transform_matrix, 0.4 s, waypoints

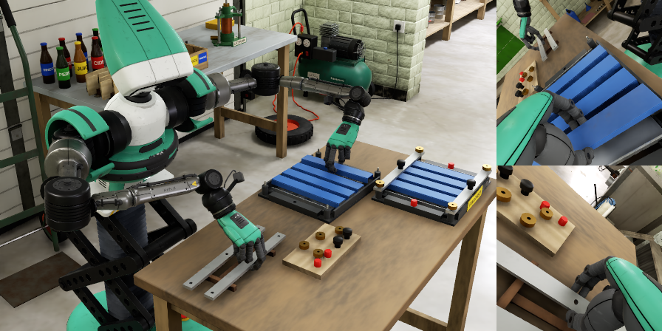R 540 -97 26, 0 0 -100, 100 4 0, 25, tips 15 27 124, 23 67 125, 6 66 125, -10 40 66, -22 39 60. L 476 440 49, 3 1 -100, 2 100 1, 30, tips 15 -24 124, 24 -69 125, 7 -69 125, -10 -43 56, -22 -42 51. Base. Camera 1317 -1119 940, -54 71 -45, 80 60 0
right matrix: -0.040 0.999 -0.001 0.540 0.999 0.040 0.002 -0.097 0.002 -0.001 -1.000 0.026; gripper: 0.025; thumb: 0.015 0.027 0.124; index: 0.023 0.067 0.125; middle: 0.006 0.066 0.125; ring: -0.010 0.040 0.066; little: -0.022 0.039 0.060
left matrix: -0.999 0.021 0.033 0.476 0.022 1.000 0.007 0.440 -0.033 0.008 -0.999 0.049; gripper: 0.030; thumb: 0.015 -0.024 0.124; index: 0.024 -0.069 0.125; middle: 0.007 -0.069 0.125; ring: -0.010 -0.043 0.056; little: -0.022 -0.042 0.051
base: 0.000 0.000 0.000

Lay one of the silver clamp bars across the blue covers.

right matrix: -0.039 0.999 -0.001 0.540 0.999 0.039 0.002 -0.097 0.002 -0.001 -1.000 0.025; gripper: 0.007; thumb: 0.017 0.044 0.120; index: 0.023 0.060 0.124; middle: 0.005 0.058 0.123; ring: -0.010 0.041 0.064; little: -0.021 0.039 0.058
left matrix: -1.000 0.022 -0.005 0.476 0.022 1.000 0.009 0.440 0.005 0.009 -1.000 0.044; gripper: 0.018; thumb: 0.015 -0.023 0.124; index: 0.024 -0.070 0.125; middle: 0.006 -0.070 0.125; ring: -0.010 -0.042 0.056; little: -0.021 -0.041 0.051
